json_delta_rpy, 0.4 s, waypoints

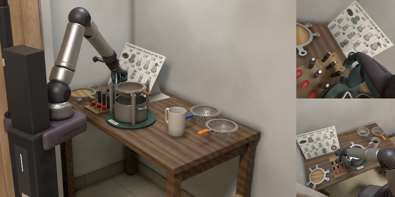R 609 124 131, -1 0 -100, 98 21 -1, 35, tips 15 22 124, 24 72 126, 6 72 125, -10 41 66, -21 39 59. Base. Camera -1103 -1334 937, 75 55 -36, 59 -81 1

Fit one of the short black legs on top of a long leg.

{"arm": {"position": {"x": -0.7, "y": -0.9, "z": -10.3}, "grip": 0.27, "thumb": {"thumb_x": 0.0, "thumb_y": 3.6, "thumb_z": 0.0}, "index": {"index_x": 0.0, "index_y": -4.1, "index_z": 0.0}, "middle": {"middle_x": 0.0, "middle_y": -3.6, "middle_z": 0.0}, "ring": {"ring_x": 0.0, "ring_y": 0.0, "ring_z": 0.2}, "little": {"little_x": 0.5, "little_y": -0.1, "little_z": -0.1}}, "base": {"forward": 0.3, "left": 0.2, "turn_left": 0.0}}
